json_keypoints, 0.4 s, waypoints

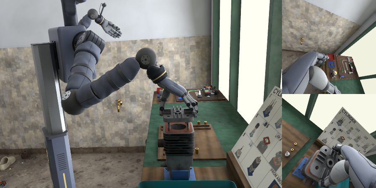R 222 -650 271, -6 4 -100, 83 -55 -7, 96, tips 15 -1 125, 21 114 117, 4 113 122, -12 114 117, -28 109 99. L 479 370 555, 64 -54 -54, -44 -84 32, 96, tips 15 12 123, 21 -106 124, 4 -106 125, -13 -107 122, -28 -104 102. Base. Camera -273 -1347 576, 45 86 -26, 88 -48 -7
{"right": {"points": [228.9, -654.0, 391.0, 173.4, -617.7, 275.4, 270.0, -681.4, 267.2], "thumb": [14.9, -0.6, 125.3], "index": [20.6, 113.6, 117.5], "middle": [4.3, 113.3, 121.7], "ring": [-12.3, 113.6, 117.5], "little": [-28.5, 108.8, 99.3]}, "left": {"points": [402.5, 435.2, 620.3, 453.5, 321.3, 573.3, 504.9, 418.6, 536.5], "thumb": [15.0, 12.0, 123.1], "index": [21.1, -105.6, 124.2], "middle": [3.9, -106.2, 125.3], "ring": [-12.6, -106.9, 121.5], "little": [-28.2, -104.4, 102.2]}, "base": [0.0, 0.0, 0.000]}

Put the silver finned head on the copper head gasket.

{"right": {"points": [229.6, -652.5, 382.9, 178.4, -620.7, 266.6, 266.0, -677.4, 259.6], "thumb": [14.3, 18.8, 126.2], "index": [20.1, 108.2, 119.2], "middle": [4.1, 102.4, 123.3], "ring": [-11.8, 111.6, 118.0], "little": [-28.4, 109.0, 99.2]}, "left": {"points": [402.1, 436.3, 620.0, 453.1, 322.4, 573.1, 504.5, 419.7, 536.3]}}
